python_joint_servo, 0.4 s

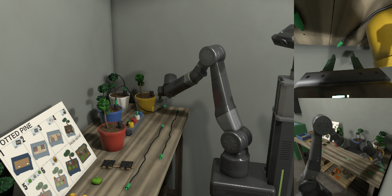R joints 30 29 94 -55 29 -96, 514 -412 63, 29 -64 -71, 93 35 8, 49. Torso joints 258. Base. Camera 131 1424 692, 25 -92 -32, -97 -26 -1
arm.servo_j([0.528, 0.513, 1.635, -0.955, 0.514, -1.682])
arm.gripper.move(0.049)
torso.move(0.258)
base.move(0.000, 0.000, 0.000)

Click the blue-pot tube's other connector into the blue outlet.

arm.servo_j([0.530, 0.519, 1.638, -0.976, 0.507, -1.684])
